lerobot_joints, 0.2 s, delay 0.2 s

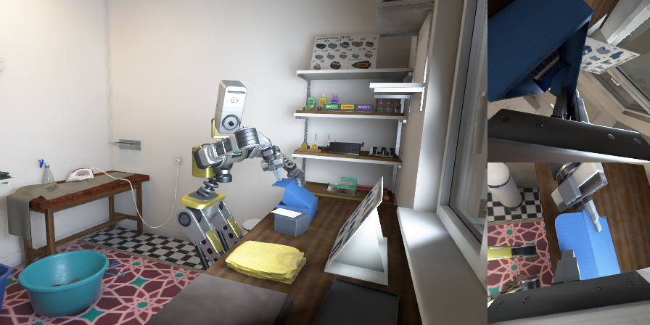R joints 114 22 -97 126 -95 57 12, 332 61 178, 26 45 -85, 95 6 32, 0. L joints 60 76 -79 125 -42 14 -128, 419 124 133, 43 -86 -28, 55 1 83, 9. Torso joints 300. Base. Camera 826 -1464 507, -41 90 -16, 91 42 3
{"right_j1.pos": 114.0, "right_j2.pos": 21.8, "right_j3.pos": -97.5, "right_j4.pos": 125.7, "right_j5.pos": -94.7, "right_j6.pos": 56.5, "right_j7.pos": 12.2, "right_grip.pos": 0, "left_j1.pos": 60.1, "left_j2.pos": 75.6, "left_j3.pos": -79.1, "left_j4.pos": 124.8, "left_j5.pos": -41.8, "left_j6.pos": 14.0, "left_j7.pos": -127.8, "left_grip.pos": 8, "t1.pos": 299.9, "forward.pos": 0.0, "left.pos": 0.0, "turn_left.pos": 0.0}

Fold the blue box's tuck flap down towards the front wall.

{"right_j1.pos": 110.4, "right_j2.pos": 21.0, "right_j3.pos": -102.6, "right_j4.pos": 123.9, "right_j5.pos": -100.5, "right_j6.pos": 53.1, "right_j7.pos": 12.0, "right_grip.pos": 0, "left_j1.pos": 60.6, "left_j2.pos": 75.6, "left_j3.pos": -79.1, "left_j4.pos": 124.8, "left_j5.pos": -41.6, "left_j6.pos": 14.2, "left_j7.pos": -126.9, "left_grip.pos": 0, "t1.pos": 298.5, "forward.pos": 0.0, "left.pos": 0.0, "turn_left.pos": 0.0}
